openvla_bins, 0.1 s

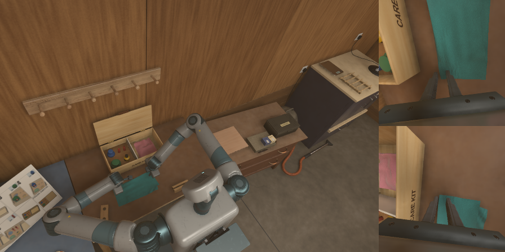R -276 320 1654, -28 40 87, 45 86 -25, 26. L -480 400 1552, -28 40 87, 45 86 -25, 26. Base. Camera 1537, 14 -62 -77

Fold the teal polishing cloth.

126 122 129 128 128 128 53 125 122 128 128 128 128 52 128 128 128
